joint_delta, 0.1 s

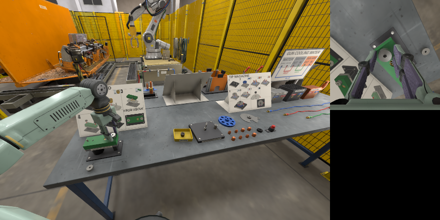R joints -71 108 81 103 70 95 95, 685 132 119, 0 0 -100, -76 64 0, 35. Torso joints 608. Base. Camera 241 -23 535, 79 -22 -57, -26 -96 0

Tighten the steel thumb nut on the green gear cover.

R497522518500483478189500 T501 B500500500
